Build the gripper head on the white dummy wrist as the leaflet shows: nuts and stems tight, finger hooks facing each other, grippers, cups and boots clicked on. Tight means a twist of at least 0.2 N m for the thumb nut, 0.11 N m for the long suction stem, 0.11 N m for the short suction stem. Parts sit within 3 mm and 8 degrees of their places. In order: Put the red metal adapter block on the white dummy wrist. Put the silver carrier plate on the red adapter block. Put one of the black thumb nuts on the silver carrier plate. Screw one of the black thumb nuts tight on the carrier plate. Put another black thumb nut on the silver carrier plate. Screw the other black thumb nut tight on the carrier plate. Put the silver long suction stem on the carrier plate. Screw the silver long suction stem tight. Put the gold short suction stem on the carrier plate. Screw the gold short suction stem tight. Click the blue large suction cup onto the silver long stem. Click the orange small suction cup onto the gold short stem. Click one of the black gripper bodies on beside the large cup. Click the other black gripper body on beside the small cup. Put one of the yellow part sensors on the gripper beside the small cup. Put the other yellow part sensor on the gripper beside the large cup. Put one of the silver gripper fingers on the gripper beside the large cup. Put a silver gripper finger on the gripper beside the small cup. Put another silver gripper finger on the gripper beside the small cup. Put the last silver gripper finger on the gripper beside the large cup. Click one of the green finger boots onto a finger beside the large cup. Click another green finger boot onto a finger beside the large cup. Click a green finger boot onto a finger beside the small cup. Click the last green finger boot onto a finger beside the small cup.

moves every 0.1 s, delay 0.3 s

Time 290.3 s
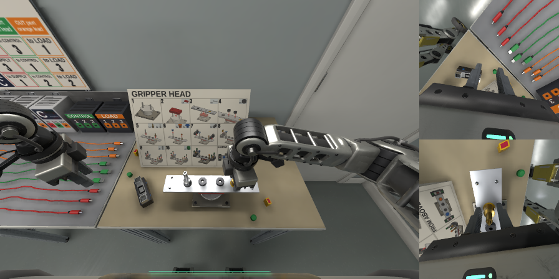C548 R520608301500600500513500401033e590563291 L412595299500600500447500585034e369530242 E500549

R500500500500447500500
R500500500500445500500
R500500500500445500500
R500500500500445500500e501486505
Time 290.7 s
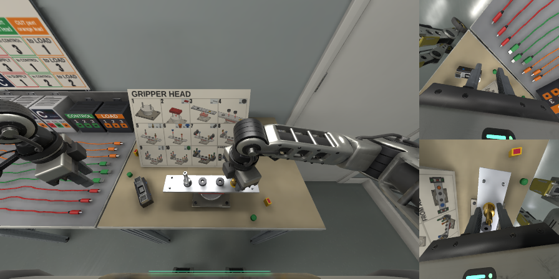C548 R520608301500600500544500410033e591561292 L412595299500600500447500585034e369530242 E500549

R500500500500445500500
R500500500500446500500
R500500500500446500500
R500500500500445500500
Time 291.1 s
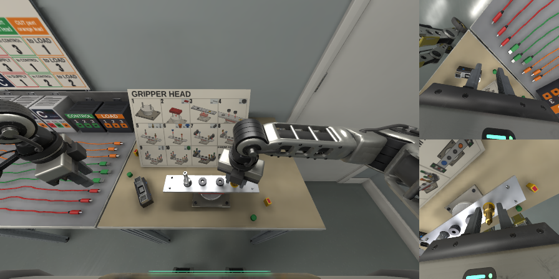C548 R519608301500600500596500472033e591555294 L412595299500600500447500585034e369530242 E500549

R500500500500445500500
R500500500500445500500
R500500500499445500500e500487504
R500500500499445500500
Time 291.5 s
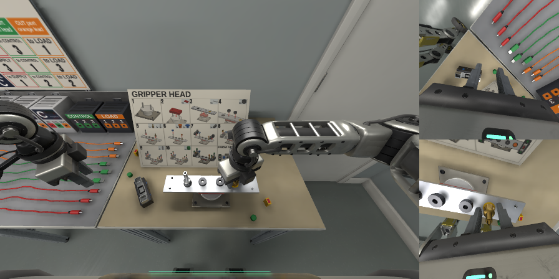C548 R519608301500600500586500551033e591551296 L412595299500600500447500585034e369530242 E500549

R500500500500446500500
R500500500500446500500
R500500500500445500500
R500500500500445500500
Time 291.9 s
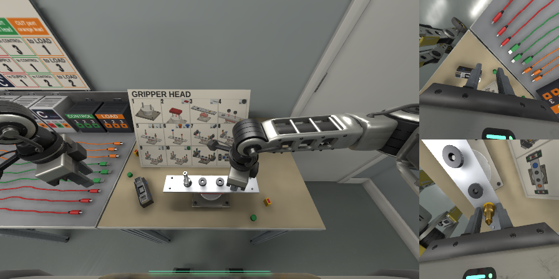C548 R520608301500600500521500598033e591546298 L412595299500600500447500585034e369530242 E500549

R500500500500445500500
R500499500500445500500e499488503
R500499500500445500500
R500500500500445500500
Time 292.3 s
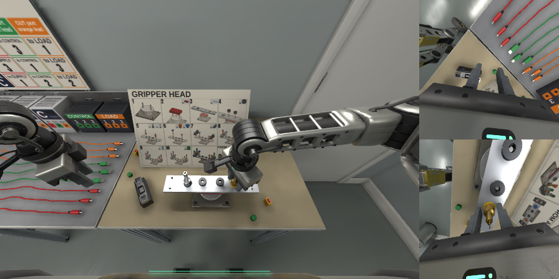C548 R520608301500600500443500582033e591543299 L412595299500600500447500585034e369530242 E500549

R500500500499445500500
R500500500499446500500
R500500500500446500500
R500500500500445500500
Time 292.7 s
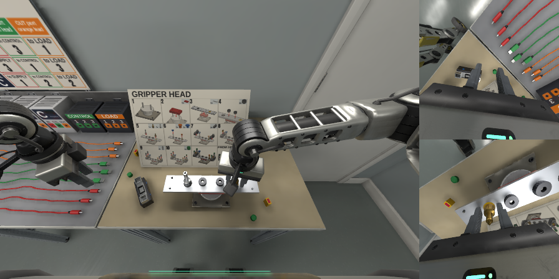C548 R520608301500600501401500513033e590538300 L412595299500600500447500585034e369530242 E500549

R500500500500445500500e496488503
R500500500500449500500
R500500500500468500500
hold
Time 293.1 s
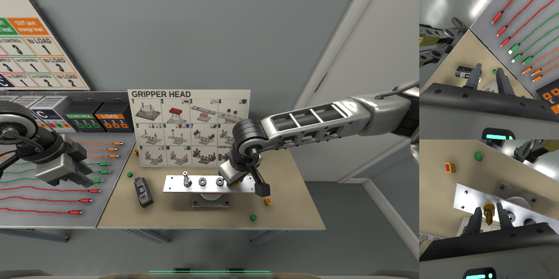C548 R520608301500600500423500437033e589535301 L412595299500600500447500585034e369530242 E500549

R500500500500498500500
R500500500500500500467
hold
hold
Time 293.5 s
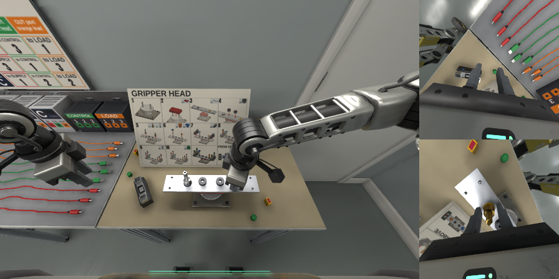C548 R520608301500600500462500408033e589532301 L412595299500600500447500585034e369530242 E500549

hold
R500500500500504500500
R500500500500523500500
R500500500500543500500
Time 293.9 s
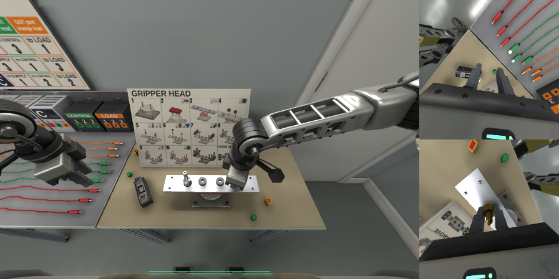C548 R520608301500600500462500408021e589532301 L412595299500600500447500585034e369530242 E500549

R500500500500553500500
R500500500500555500500
R500500500500555500500
R500500500500555500500
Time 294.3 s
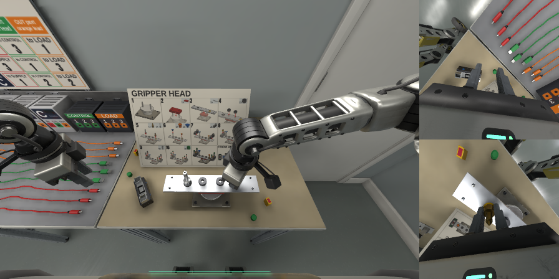C548 R520608301500600500434500425021e589533301 L412595299500600500447500585034e369530242 E500549

R500500500500555500500
R500500500500555500500
R500500500500555500500
R500500500500555500500e501506498
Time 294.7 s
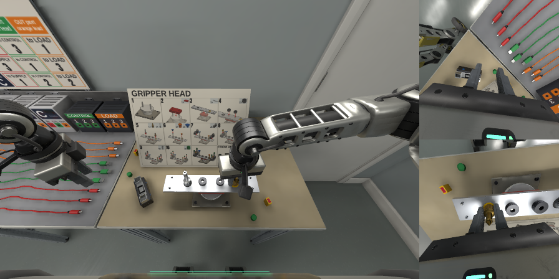C548 R519608301500600500400500498021e590537300 L412595299500600500447500585034e369530242 E500549

R501500500500555500500
R501500500500555500500
R501500500500555500500
R501500500500555500500
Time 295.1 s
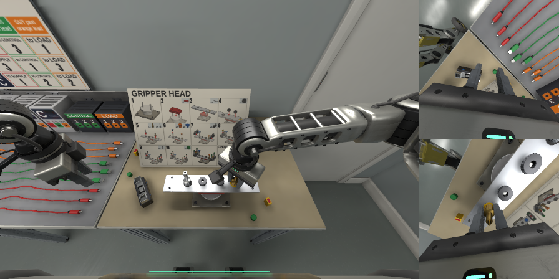C548 R519608301500600500431500572021e591541299 L412595299500600500447500585034e369530242 E500549

R501500500500555500500
R501500500500555500500e501507497
R501500500500555500500
R501500500500555500500
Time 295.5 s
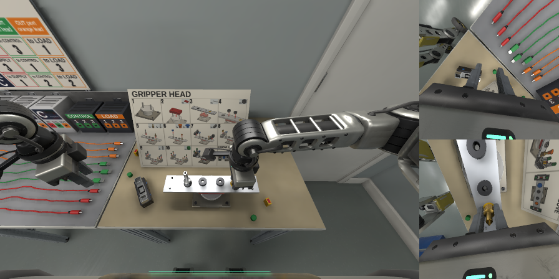C548 R519608301500600500506500600021e591546298 L412595299500600500447500585034e369530242 E500549

R501500500500555500500
R501500500500555500500
R500500500500555500500
R500500500500555500500e500509496
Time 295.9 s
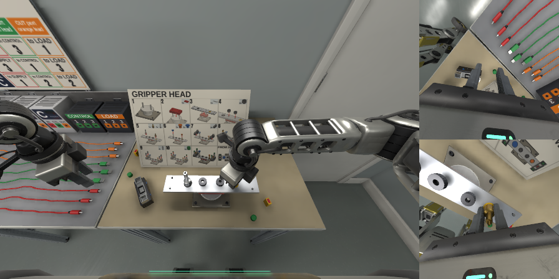C548 R519608301500600500577500564021e591550296 L412595299500600500447500585034e369530242 E500549

R500500500500555500500
R500500500500555500500
R500500500500555500500
R500500500500555500500
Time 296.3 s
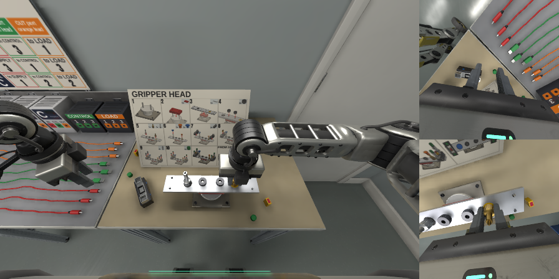C548 R519608301500600500599500486021e591555294 L412595299500600500447500585034e369530242 E500549

R500500500500555500500
R500500500500551500500e499509496
R500500500500532500500
R500500500500512500500
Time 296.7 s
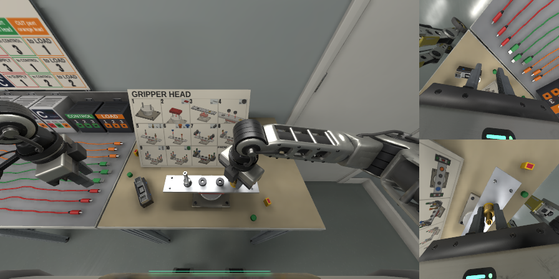C548 R520608301500600500557500418021e591560292 L412595299500600500447500585034e369530242 E500549

hold
hold
R500500500500500500515
R500500500500500500512
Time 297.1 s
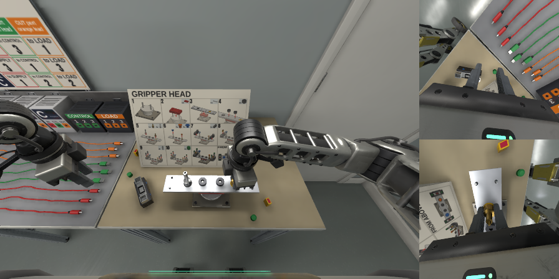C548 R520608301500600500511500401021e590563291 L412595299500600500447500585034e369530242 E500549

hold
hold
R500500500500496500500
R500500500500479500500
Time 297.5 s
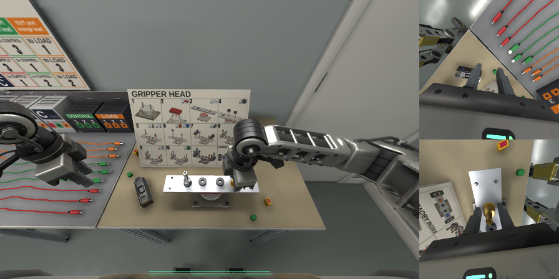C548 R520608301500600500511500401033e590563291 L412595299500600500447500585034e369530242 E500549

R500500500500461500500
R500500500500452500500
R500500500500450500500
R500500500500450500500
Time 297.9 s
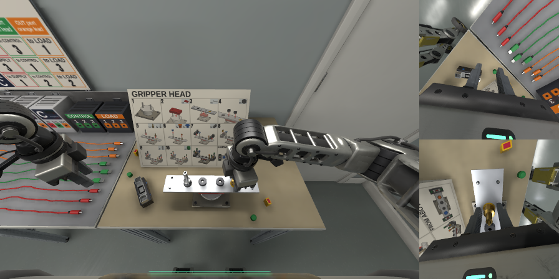C548 R520608301500600500524500403033e591562291 L412595299500600500447500585034e369530242 E500549

R500500500500450500500
R500500500500451500500e502487505
R500500500500451500500
R500500500500450500500
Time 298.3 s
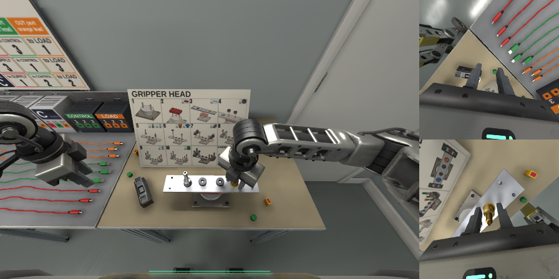C548 R519608301500600500583500444033e591558293 L412595299500600500447500585034e369530242 E500549

R500500500500450500500
R500500500500450500500
R500500500500450500500
R500499500499450500500
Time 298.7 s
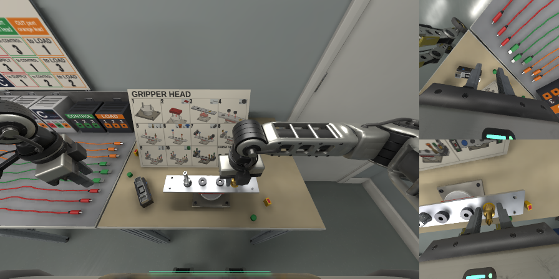C548 R519609301500600500599500515033e591553295 L412595299500600500447500585034e369530242 E500549

R500499500499454500500
R500500500500471500500
hold
hold
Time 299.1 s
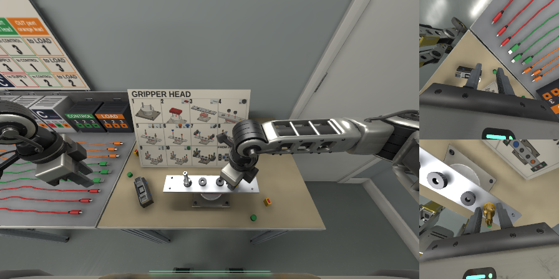C548 R519608301500600500562500579033e591549297 L412595299500600500447500585034e369530242 E500549

R500500500500500500467
hold
hold
hold
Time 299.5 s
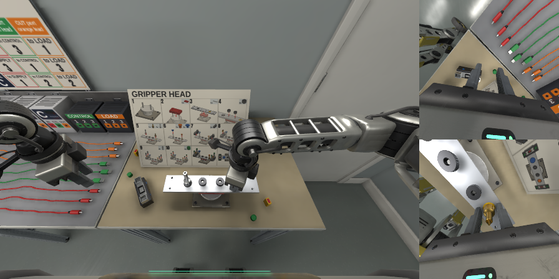C548 R519608301500600500540500592033e591548297 L412595299500600500447500585034e369530242 E500549

R500500500500504500500
R500500500500521500500e501501499
R500500500500539500500
R500500500500548500500
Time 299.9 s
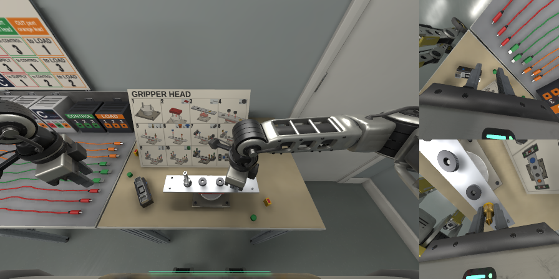C548 R519608301500600500540500592021e591548297 L412595299500600500447500585034e369530242 E500549

R500500500500550500500
R500500500500550500500
R500500500500549500500
R500500500500549500500e501507497
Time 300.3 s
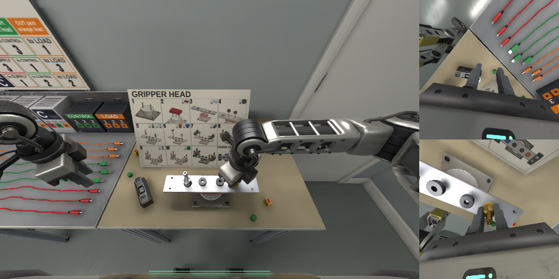C548 R519608301500600500584500555021e591550296 L412595299500600500447500585034e369530242 E500549

R500500500500550500500
R500500500500550500500
R500500500500546500500
R500500500500529500500
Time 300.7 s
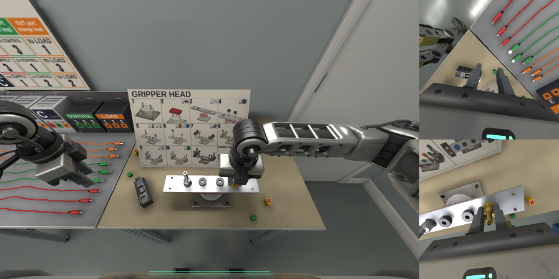C548 R519608301500600500599500484021e591554295 L412595299500600500447500585034e369530242 E500549

R500500500500511500500
hold
hold
R500500500500508500500
